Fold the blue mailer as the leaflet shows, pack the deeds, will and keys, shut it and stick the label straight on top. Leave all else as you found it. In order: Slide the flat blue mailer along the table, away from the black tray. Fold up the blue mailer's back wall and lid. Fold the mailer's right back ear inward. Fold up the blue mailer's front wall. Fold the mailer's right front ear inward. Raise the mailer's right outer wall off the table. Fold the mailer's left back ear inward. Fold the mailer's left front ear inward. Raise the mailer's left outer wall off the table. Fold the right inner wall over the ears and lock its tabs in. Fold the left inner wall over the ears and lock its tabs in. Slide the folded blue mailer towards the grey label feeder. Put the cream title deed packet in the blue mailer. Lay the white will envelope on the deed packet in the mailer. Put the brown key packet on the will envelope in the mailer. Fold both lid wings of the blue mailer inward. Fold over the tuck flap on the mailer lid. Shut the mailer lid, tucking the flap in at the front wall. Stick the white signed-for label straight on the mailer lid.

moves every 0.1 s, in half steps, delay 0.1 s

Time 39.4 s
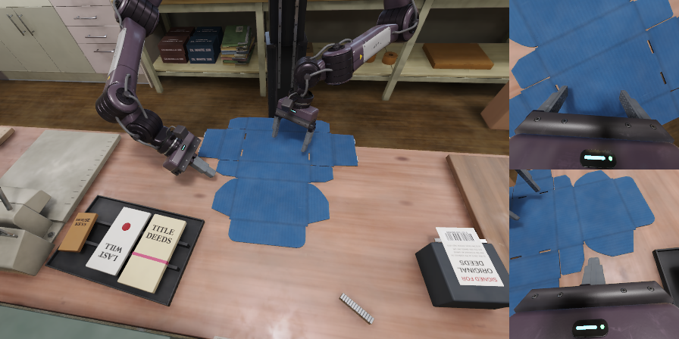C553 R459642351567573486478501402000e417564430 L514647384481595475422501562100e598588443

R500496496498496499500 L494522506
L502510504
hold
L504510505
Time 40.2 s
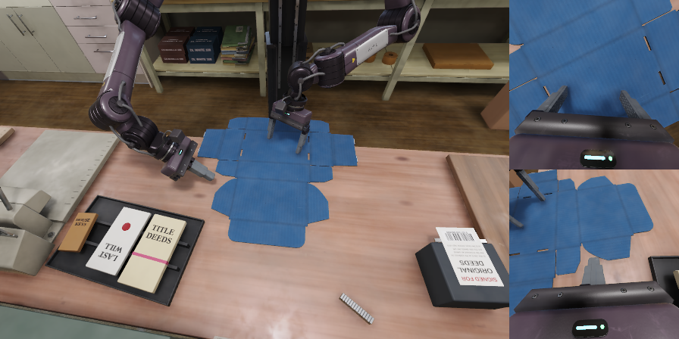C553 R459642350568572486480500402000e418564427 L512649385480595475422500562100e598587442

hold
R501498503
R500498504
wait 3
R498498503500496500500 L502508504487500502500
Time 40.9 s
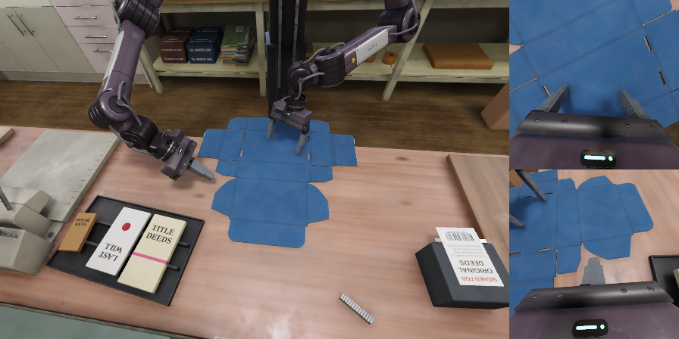C553 R459642350568572486480500402000e418564428 L512649385480595475422500562100e598587442

R494498506500494500500 L502504504473500503500
R497498505500496500500 L505504503466500503500
L505504503466500503500
R500498500 L505506503466500503500
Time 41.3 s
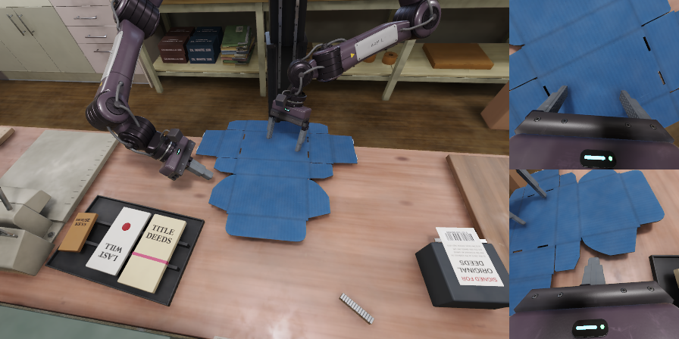C553 R458642351568572488483500401000e418563426 L512648385477589460421508561100e608582435

R504500500499500497500 L507506504467502502500e497456429
R530500496497500485500 L508508502479502500500
R557502493495500472500 L509510501
R572500491494500467500e536512470
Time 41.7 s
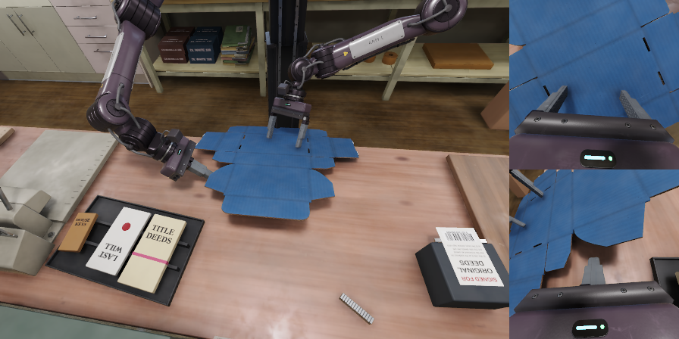C553 R462642350574566488483500401000e422564424 L512647386474576441421518558100e610573422

R568498493493500468500e533506466 L507512500503500495500
R540496495495500481500e524502474 L505518499516500493500
Re511500488 L505524496528500491500
R503498502499500497500 L505526496536500489500
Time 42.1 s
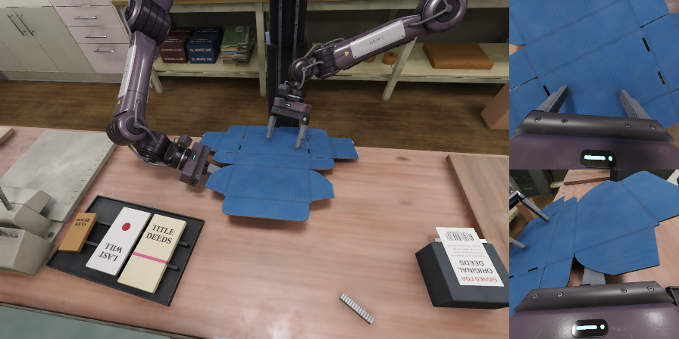C553 R473642349585551486483500401000e427565420 L512647385474580445421515559100e611574425

R502498501 L506526497538502490500
L507526500537502491500
R503492502 L507526500535500495500
R513474514499496497500e478500522 L508524502516500504500
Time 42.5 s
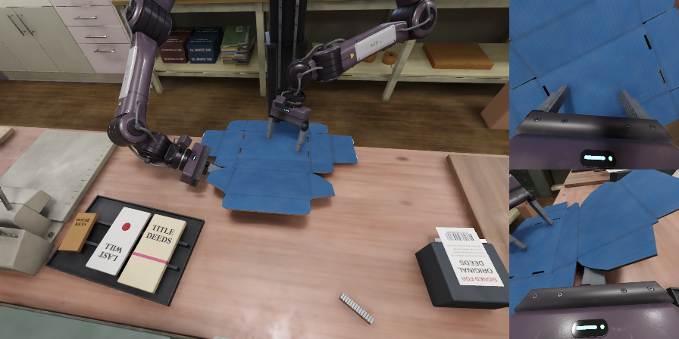C553 R473643349586550485483500401000e427566420 L512648385481594471421503562100e598587440

R520458530500492496500e467500537 L507522504496502511500
R521458544500494496500 L507520504487502515500
R523470557 L507520504486502517500
R521488565 L506520506484502516500
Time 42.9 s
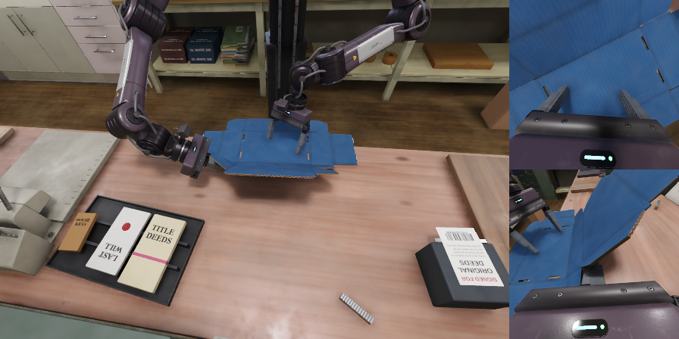C553 R475635355587548488486500401000e419566431 L512649384474591467421500561100e607583439

R519502568 L504520505485502514500
R519518571502498504500 L502520504485502514500
R520524569505498512500 L502520501486502513500
R522528563506498522500 L503520502493502508500
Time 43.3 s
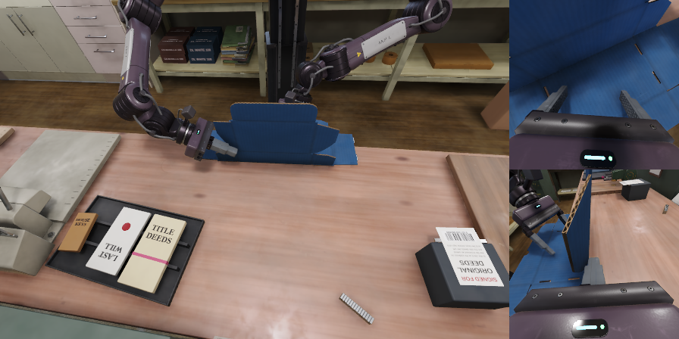C553 R477633368587548487486498401000e413566445 L512648385465582455421500561100e615579438

R521528551506500529500
R510512527504500521500
R502506508504500509500
R483514474505500512500
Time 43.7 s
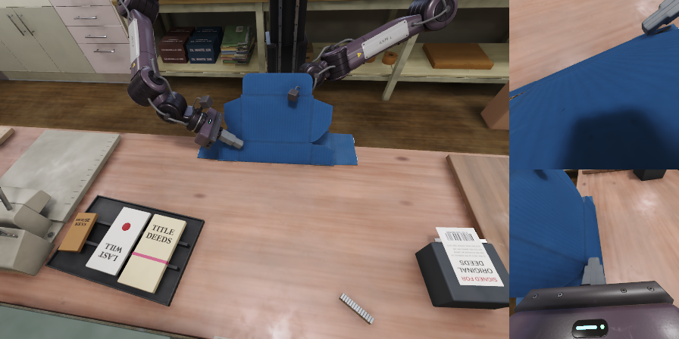C553 R480637375578562489487499401000e411566450 L512648385463580453421500562100e615579438

R459524442504500521500
R437538441503500523500
R430546462502500520500
R452532487502500513500
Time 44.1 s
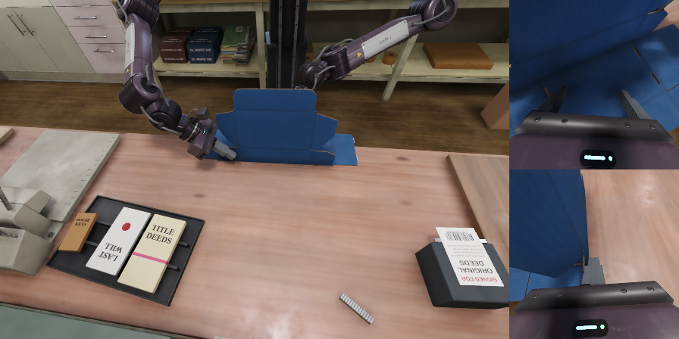C553 R470644365569572491486500401000e414565438 L512648385463580453422500562100e615579438

R485510498
R500500500
hold
hold
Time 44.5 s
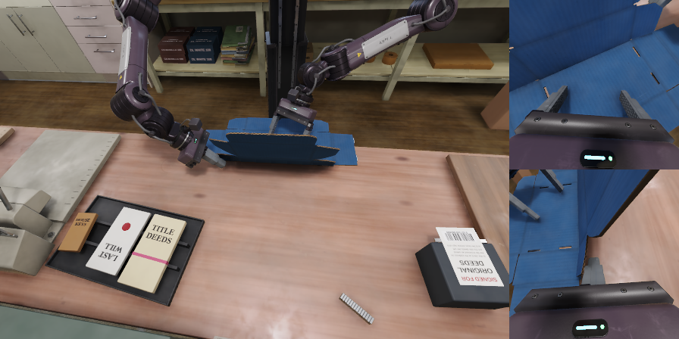C553 R466646364566574491487500401000e414565437 L512648385463580453422500562100e615579438

hold
R503500499
hold
R503500499
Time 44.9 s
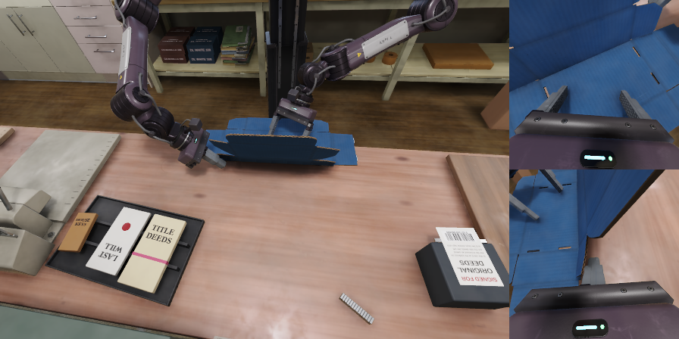C553 R466646364566574491486500401000e414565437 L512648385463580453422500562100e615579438

hold
hold
hold
R494496506500496507500
R490490513501494514500
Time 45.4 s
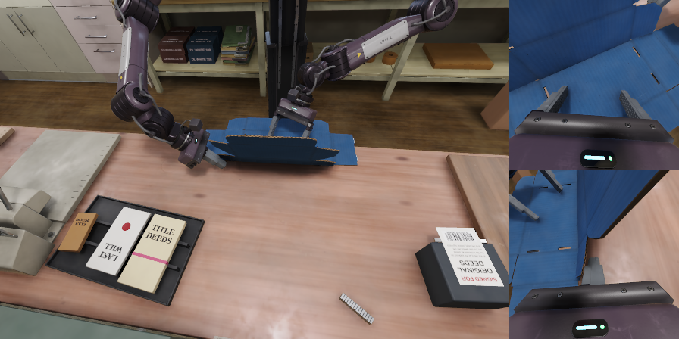C553 R465646364565576492488500401000e414565437 L512648385463580453422500562100e615579438

R492484526
R500484539500500504500
R511484545
R522486547
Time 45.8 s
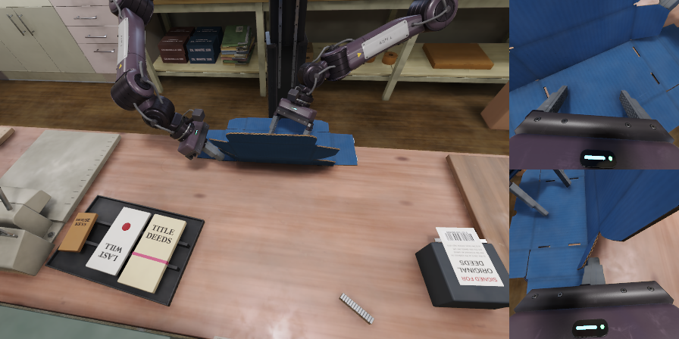C553 R465643372561579493489500401000e409561444 L512648385463580453422500562100e615579438

R534488540
R545490535
R553496524
R556500511
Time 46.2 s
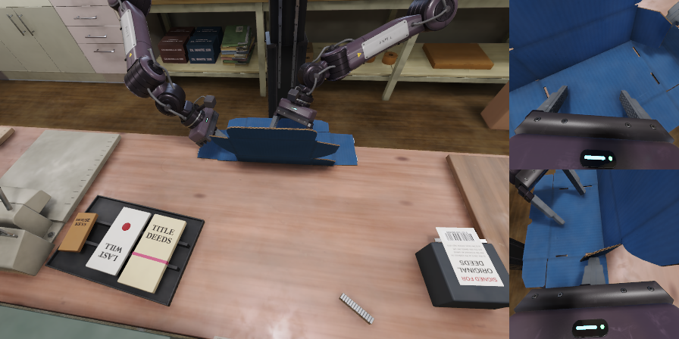C553 R474641379561579493489499401000e408561449 L512648385463580453422500562100e615579438

R553504496
R546504487
R533498498
R514494512 L503518499
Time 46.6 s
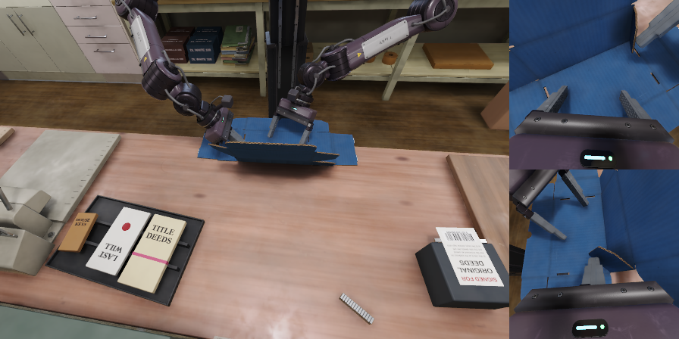C553 R484641378561579493489500401000e411565447 L512648385463580453422500562100e615579438

R470494529 L501506498509494496500
R434496543 L499492495518488492500
R434500555499504497500 L494492490523482488500
R457502563499510497500 L493494489524478486500
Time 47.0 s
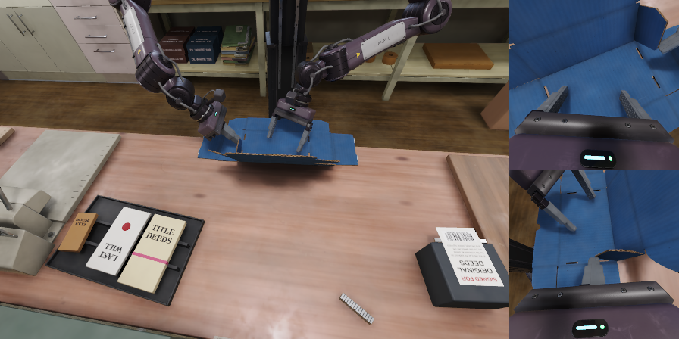C553 R473641386561579492487500401000e404557455 L511647383471587459417498555100e609583439

R492504574499520497500 L494498490525476484500
R521506584498528496500 L496500491527476485500
R534508589498530496500e488458565 L496502491527478485500
R537508588498532496500 L495504493524480486500
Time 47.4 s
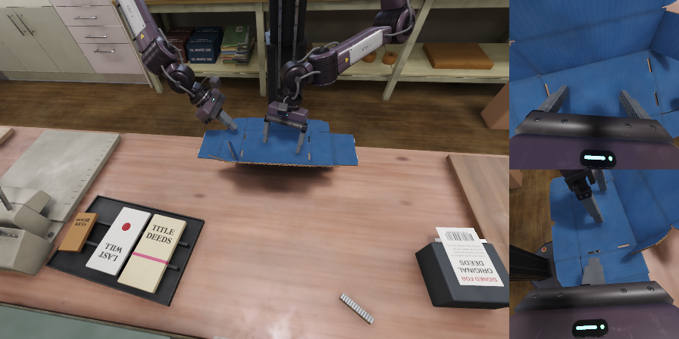C553 R475642404561577480470499405000e399546469 L510648381487596474408498539100e590590444

R535510587498532496500 L496514495515486490500
R535512587499530495500 L500524500
R535520575499530495500 L503518499
R532534557498528496500
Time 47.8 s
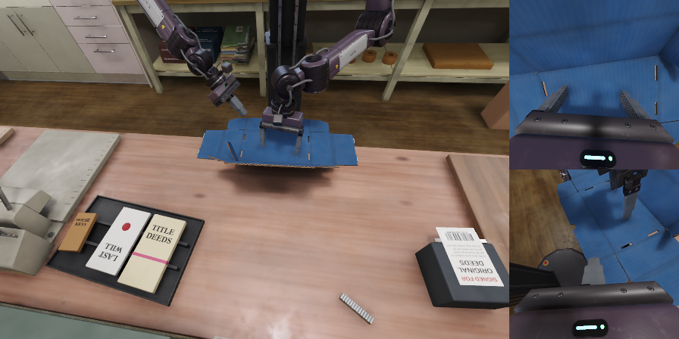C553 R483645422557574465448500415000e401543483 L509649380493598480406500533100e583590444

R527558529497522494500
R527574502495514493500
R529558466496506495500
R528524442498502499500
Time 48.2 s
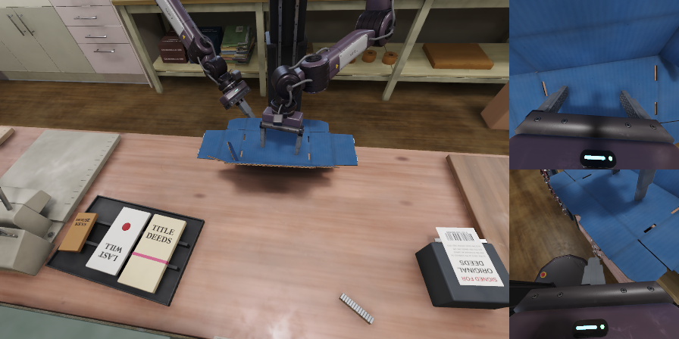C553 R489658423556571456438500421000e412557492 L509649380493598480406500533100e583590444

R519476455500504500500
R508438477500508500500
R504428484 L505518507
R503434483
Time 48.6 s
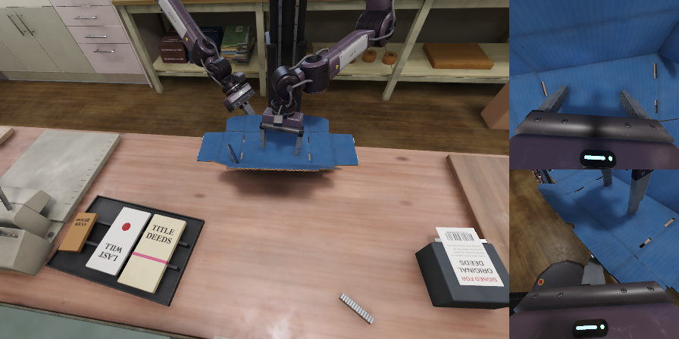C553 R491650416554571454435500424000e411555491 L509649379493598480405500533100e583590443

R500438472504496505500
R498446460508492509500
R496460442509490512500
R496476435510490515500
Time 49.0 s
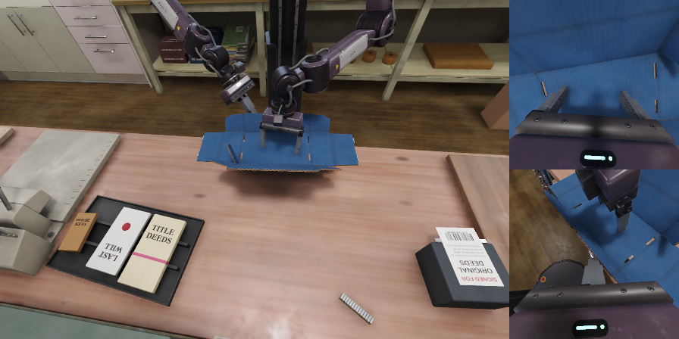C553 R490640408551576461439500421000e406553483 L509649379493598479406500533100e583590443

R493496432508490514500
R495510437507492511500
R497508461505496507500
R499500490
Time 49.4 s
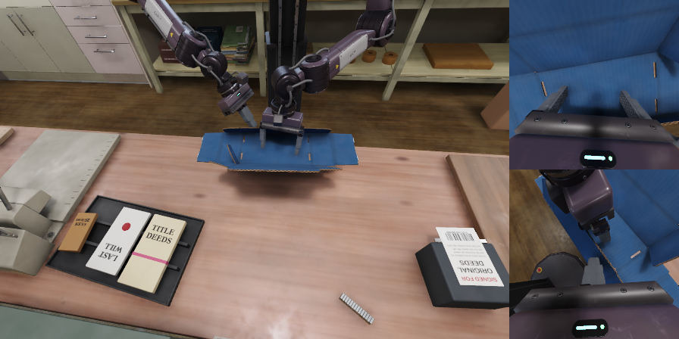C553 R489641397546583469444501417000e408561473 L509649379493598479405500532100e583590443

R489496531
R479494561
R463504569
R449516556
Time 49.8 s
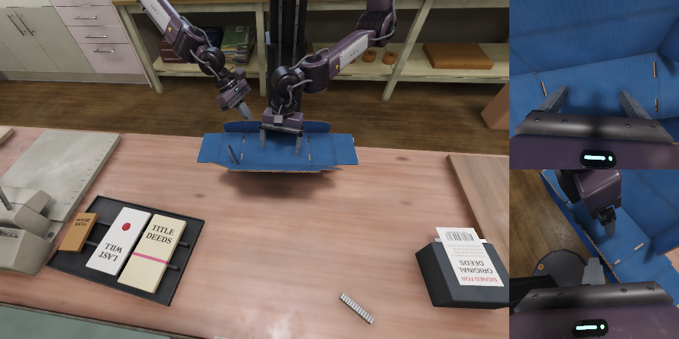C553 R484640407546583468444500417000e403551477 L509649379493598479405500532100e583590443

R442526545
R441530535
R463520520
R489506507
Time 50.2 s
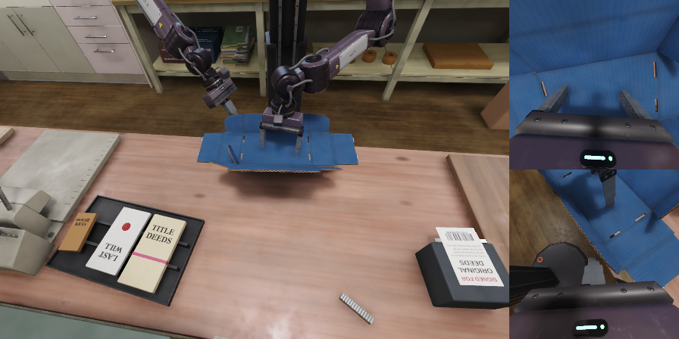C553 R473646414546583468444500417000e399541478 L509649379493598480405500533100e583590443

hold
hold
R487500490500496500500
R474500476500490500500
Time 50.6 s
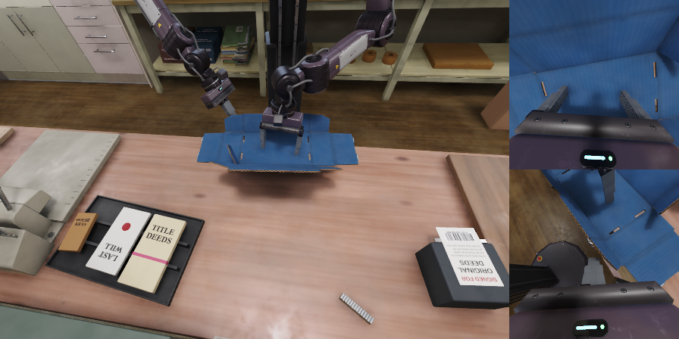C553 R473646414547583469444500417000e399541478 L509649379493598480405500533100e583590443

R476490461501488503500
R487480451501486503500
R502478448500484500500
R515482449500484500500
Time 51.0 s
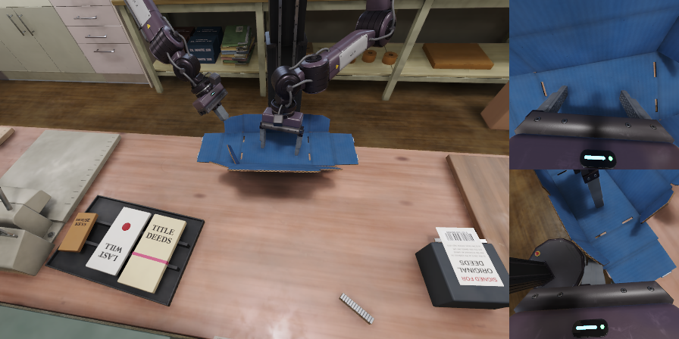C553 R468643404549583474453500412000e397541472 L509649379493598480405500533100e583590443

R527484453500484500500
R537488459500484500500
R544494472500484500500
R548500484500482500500
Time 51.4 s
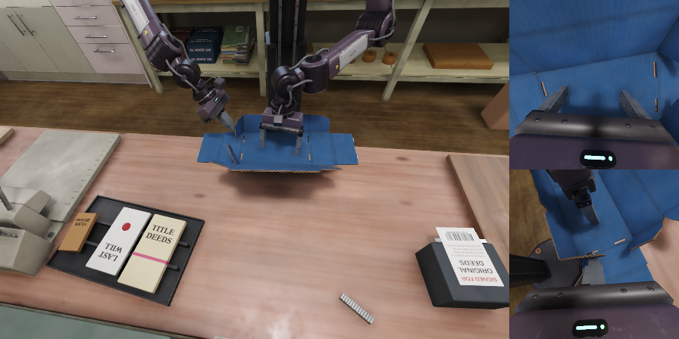C553 R476641394552583481465500406000e402553465 L509649379493598480405500533100e583590443

R553502496500482500500
R552502502500484500500
R536498498
R511494488
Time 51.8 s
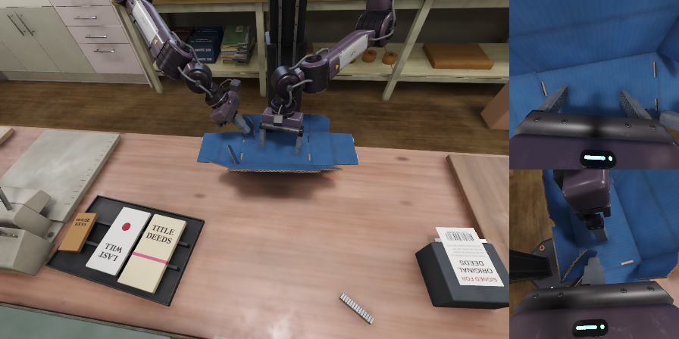C553 R485641393554583486476500403000e407561460 L509649379493598480405500533100e583590443

R467496477
R432498470
R417500480500502500500
R419502497500506500500 L505516507
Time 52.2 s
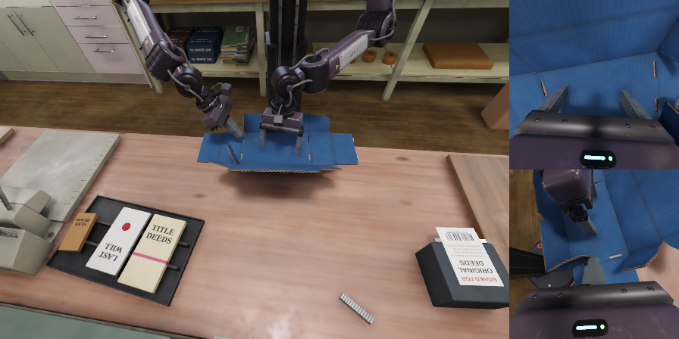C553 R473640388554583486475500403000e404556459 L509649379493598480405500533100e583590443

R425506526500514500500 L505504507
R428510549500520500500 L505492512500500500500
R430510561497522501500e461390517 L500492537503486499500
R432508562497522501500e462360466 L495494562504472500500
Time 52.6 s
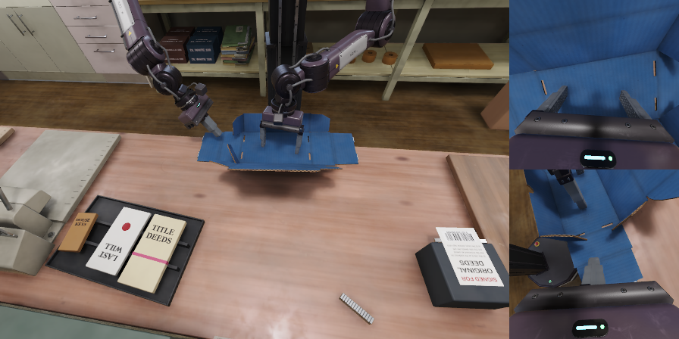C553 R456643396551583479462500407000e396538465 L509648383494598481404500528100e583591446

R435508562500522500500e478364425 L494500575505468499500
R438508556500520500500e495400424 L496504571505470499500
R458502533498512499500 L503502550
L513500530502500501500
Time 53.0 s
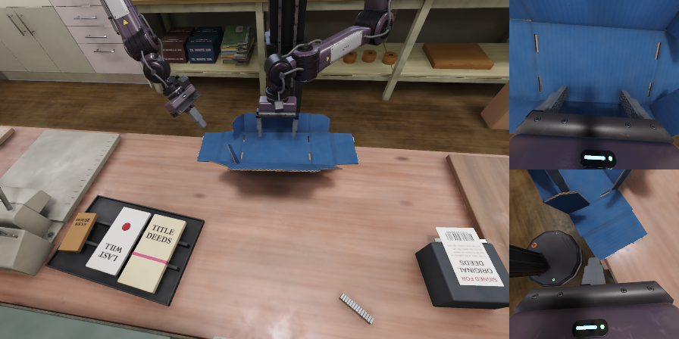C553 R444644407549583473450501413000e393516451 L508649397498599484400500509100e585592452

R499498502499502502500 L520498521500508500500
L519500515500512500500
R502500501 L513498477497518501500
L507496432495524501500
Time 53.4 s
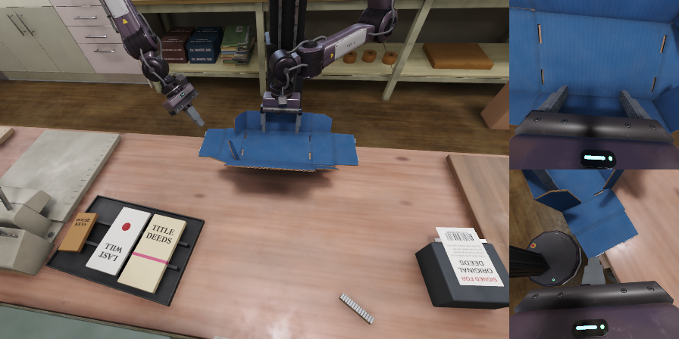C553 R444644407548583472450500414000e393516450 L511648398497599483402500518100e588592454

L503496410495528501500
L502498411495528501500e478492450
R502498501 L501508445495518501500
L503522483497506501500
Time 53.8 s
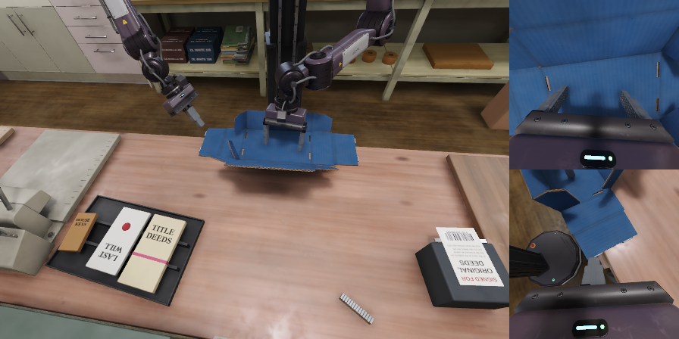C553 R444645407548583472450500414000e393516451 L511648381493598481406500535100e584591447

L503518502
hold
L506518506
hold
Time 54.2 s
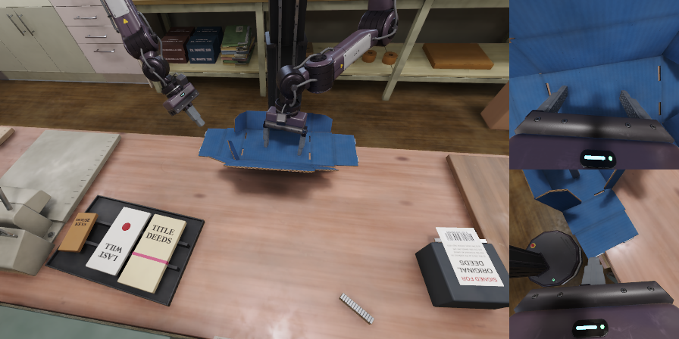C553 R444644407548583472450500414000e393516451 L511649380492598479407500536100e585590444

R501502498
R496530495
R491564492e505606588
R502568492e516614576
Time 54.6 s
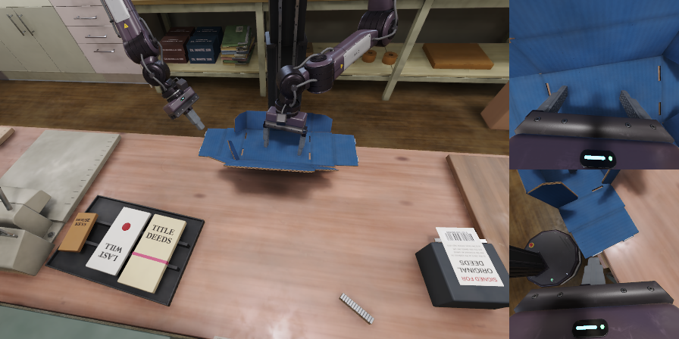C553 R442652406548583472450500414000e393528461 L511649380492598480407500536100e585590444

R535540490
R549506491500500500500
R534470497498500499500
R522446499498498496500 L503518506
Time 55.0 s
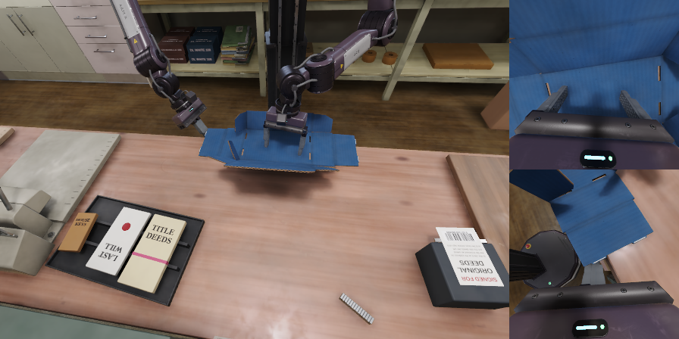C553 R448655405548583471449500414000e395536465 L512649379492598480407500537100e585590445

R520440498497498494500 L500518507
R527438493
R541430480
R559426465502500504500
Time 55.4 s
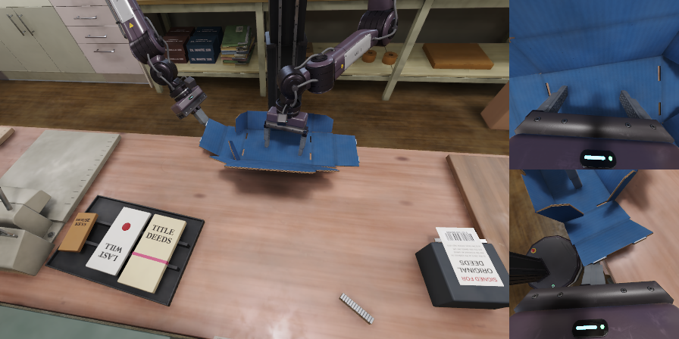C553 R454641403550581471450500413000e393521455 L512649379492598479407500536100e585590444

R572434454505500507500
R578444452506500510500
R578456457506500510500
R580466461506500510500e545666530
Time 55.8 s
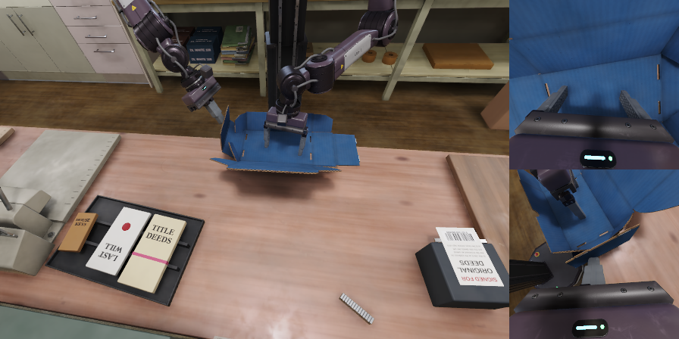C553 R467630395545586474450500413000e393526458 L512649379492598479407500536099e585590444

R590482464506500510500e562658485
R590490471506500510540e566626453
R553468484506506510540
R509436496504512509540 L504514509503502499460
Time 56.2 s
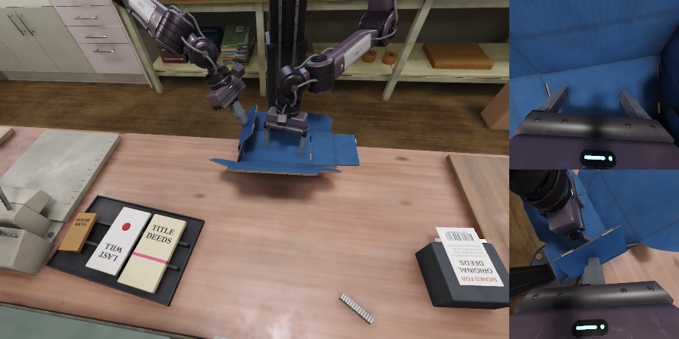C553 R485624388537590478449500414000e406560455 L511649379492598479407500536099e585590444

R488424505505514507540e484468459 L515490506500508500460
R491432504505512507540e481458448 L530464504499516502460
R522474490504508505540e505488438 L543456497495524504460
R554522478503504502526e529520434 L550468494493530505460
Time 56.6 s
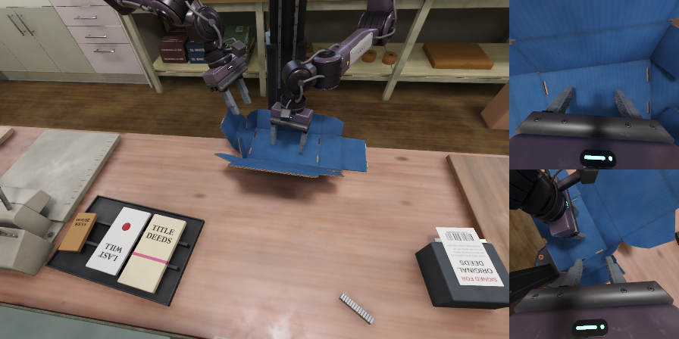C553 R485612387531592478442500419058e404555445 L517643379489597479411499546065e586591450

R557558477502508504500e537534447 L552478490493534505460
R539578483503514506500 L550480489493534505460
R523588492506518506500 L547484490493534505460
R517592498506518506500 L546486487493534505460e519496495
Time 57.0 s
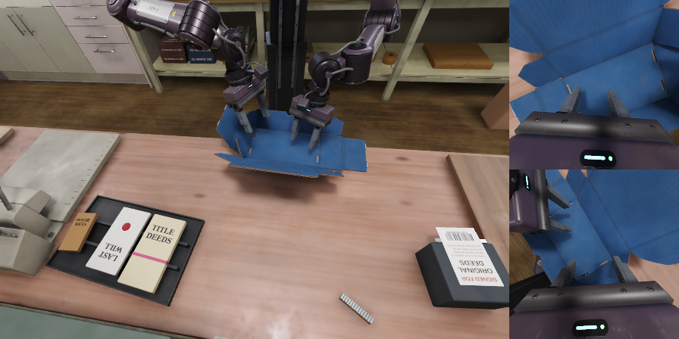C553 R494628382526594479435501424070e413564437 L528639377479595478427500568037e590592454

R517594498505518507500 L548492484494534506464
R518590497505518507500 L550496478496534507500
R513562498502512504500 L549498475498534508500
R504534500 L550500473496534507500e542482462
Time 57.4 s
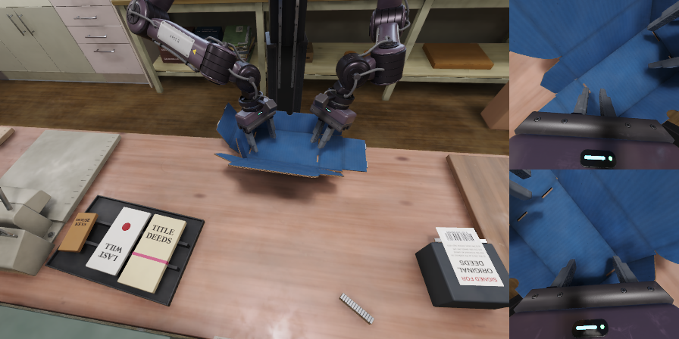C553 R498646381519596480426500433070e421572438 L538638372469593481447499585012e596590450

R499522502 L549500475495536509500e563472455
R501520503 L548498477495536509500e567464451
R501514503 L545500470496534507500e561460445
L539504460497532505500e547456437
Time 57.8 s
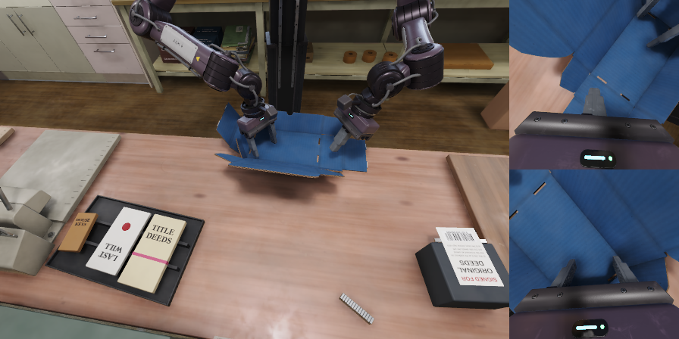C553 R498649381519596479426500433070e421572438 L549638366459590488472500596000e610583440

R500514504 L521508439499530506500e524450417
L507512423500524504500e497450408
L502508448499514502500
L499500486
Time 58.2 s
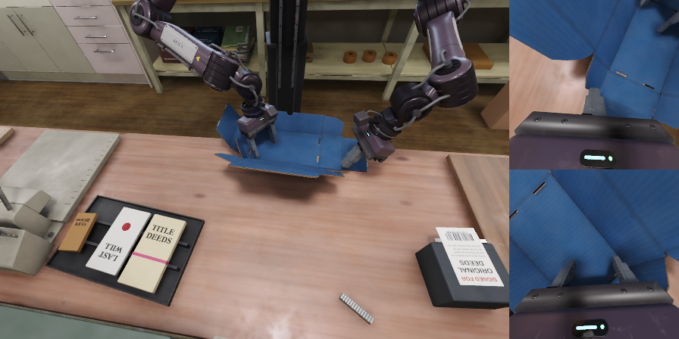C553 R498649381519596479426500433070e421572438 L552640353455589495490500599000e611573424

hold
L501498503
L501502498500500500500
L508506486501512503500e497482473
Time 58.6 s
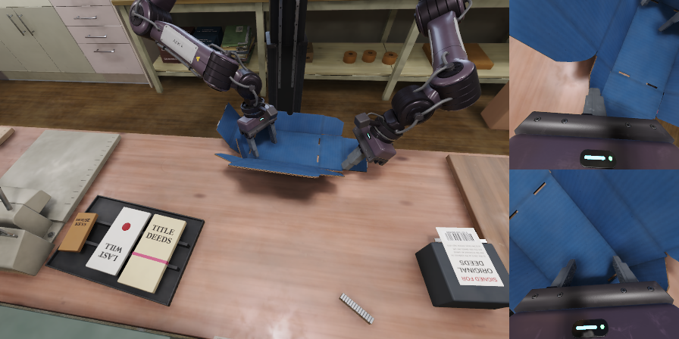C553 R498649381519596479426500433070e421572438 L552640353455589495490500599000e611573424

L515510478501522503500e493466452
L516524479500520500500e484472456
L501536489501518503500
L467528502502518513500
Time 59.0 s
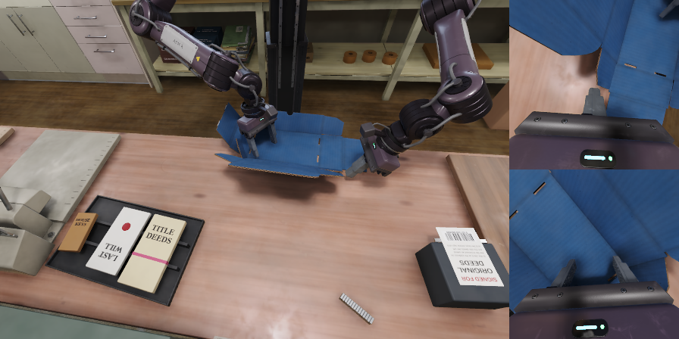C553 R498649381519596479426500433070e421572438 L554646349453588503505500600000e608568415

L442506513500518521500
L464486527501510514500
L488476546501502505500
L500474548499496502500e552512541
